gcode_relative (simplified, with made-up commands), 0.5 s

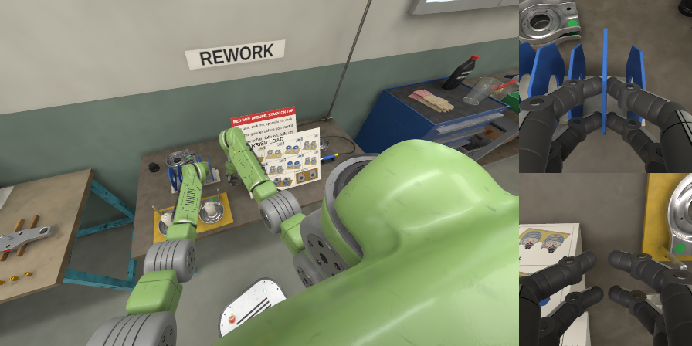R 542 -239 166, -1 1 -100, 29 96 1, 8, tips 18 -14 145, 18 10 144, -18 10 145, -18 -10 144. L 726 -124 149, 67 -21 -71, -29 -96 0, 0, tips 18 6 146, 18 -8 146, -18 -8 146, -18 6 146. Base. Camera 96 -45 854, 49 -35 -80, -57 -82 0

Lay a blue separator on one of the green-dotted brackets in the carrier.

T1 G91 G1 X-0.4 Y0.1 Z0.2 A0.0 B0.0 C0.0 S16.1
T2 G91 G1 X0.4 Y0.5 Z123.9
